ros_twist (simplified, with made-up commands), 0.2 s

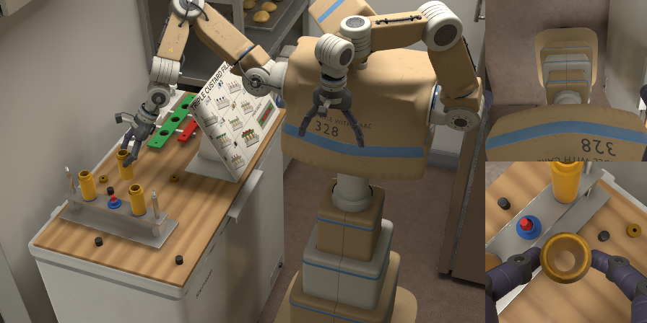R 267 -636 207, 33 -44 -84, -79 -61 1, 36, tips 0 -27 146, 0 25 146. L 284 -9 434, 0 0 -100, 0 -100 0, 126, tips 0 75 146, 0 -74 147. Base. Camera 1533 293 1390, -72 -31 -63, -36 93 -5

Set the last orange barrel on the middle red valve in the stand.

right_twist: {linear: {x: 0.119, y: 0.109, z: 0.025}, angular: {x: 0.01, y: 0.00, z: 0.34}}
right_gripper: {position: 0.021}
right_thumb: {thumb_x: 0.000, thumb_y: 0.000, thumb_z: 0.000}
right_index: {index_x: 0.000, index_y: 0.000, index_z: 0.000}
left_twist: {linear: {x: 0.000, y: 0.000, z: 0.000}, angular: {x: 0.00, y: 0.00, z: 0.00}}
left_gripper: {position: 0.126}
left_thumb: {thumb_x: 0.000, thumb_y: 0.000, thumb_z: 0.000}
left_index: {index_x: 0.000, index_y: 0.000, index_z: 0.000}
cmd_vel: {linear: {x: 0.000, y: 0.000}, angular: {z: 0.00}}
